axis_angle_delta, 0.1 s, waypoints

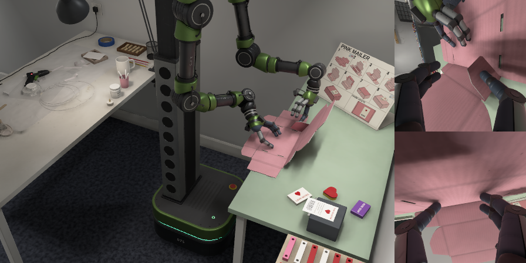R 400 -27 822, 78 8 -62, -3 99 10, 72, tips 0 -45 145, 12 44 147, -12 44 147. L 470 83 894, -17 -81 -57, 19 54 -82, 74, tips 0 47 146, 12 -45 147, -12 -45 147. Base. Camera 803 -1580 2052, -37 71 -60, 89 46 0

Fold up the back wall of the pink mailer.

right position: 0.1 -0.1 -0.6; rotation: 0.30 0.88 0.37 0.9; gripper: 7.4; thumb: 0.0 0.0 0.1; index: 0.0 0.0 0.0; middle: 0.0 0.0 0.0
left position: 1.0 -2.3 -0.4; rotation: -0.96 0.29 0.03 0.6; gripper: 7.3; thumb: 0.0 -0.1 0.0
base: 0.1 0.0 0.0
